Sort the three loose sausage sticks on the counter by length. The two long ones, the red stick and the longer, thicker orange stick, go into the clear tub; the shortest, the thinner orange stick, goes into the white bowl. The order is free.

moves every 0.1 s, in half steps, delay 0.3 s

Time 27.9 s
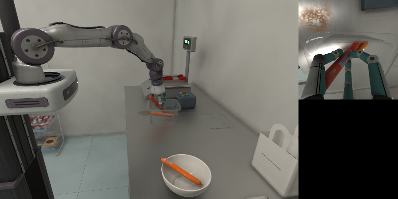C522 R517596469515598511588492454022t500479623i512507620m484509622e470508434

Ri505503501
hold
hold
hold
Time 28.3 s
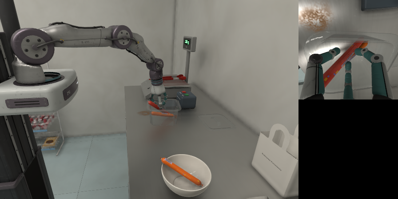C522 R517596469515598511588492454037t500473623i521512623m478513623e470508434

hold
hold
R498498496
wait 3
R497478495501500498500
R495456493503500497500
R489434488506500492500
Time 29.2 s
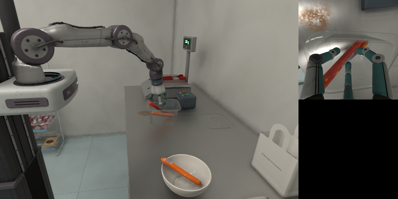C522 R517596469515598511588492454040t500473623i523513623m477513623e470508434

R483420483510500488500t500494500i506504500m494503500
R475408479515500482500t500490500i509505500m491505500
R471408476519500477500
R469422474519500477500i505503500
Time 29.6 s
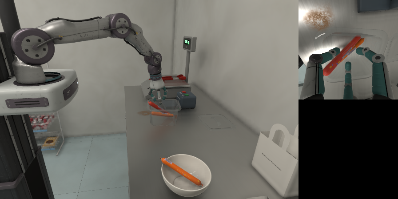C522 R516586468519597514588490454040t500473623i523513623m477513623e469498433

R474440475517500480500
R481458482513500485500
R487474487509500489500
R494488492
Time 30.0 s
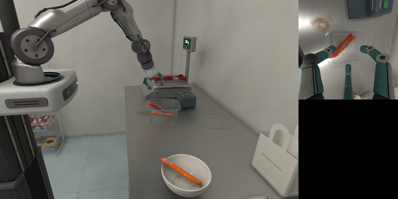C522 R510568464534590526586481452059t500464623i531518623m469518623e462474427

R498496493501500498500
hold
hold
R500498497
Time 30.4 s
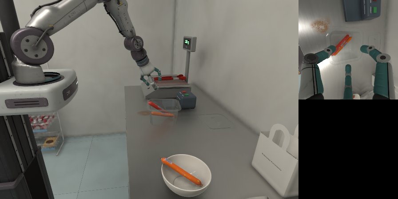C522 R508563463541586531584478451060t500463623i531518623m468518623e459468425

hold
hold
hold
hold
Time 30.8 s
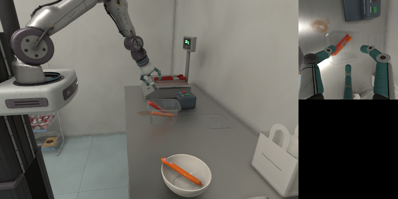C522 R508563463541586531584478451060t500463623i531518623m468518623e458467424

hold
hold
hold
hold
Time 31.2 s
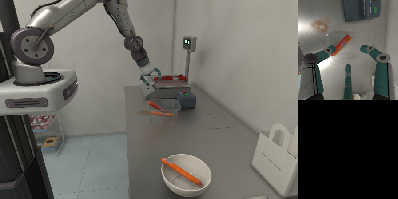C522 R508563463541586531584478451060t500463623i531518623m468518623e458467424

done
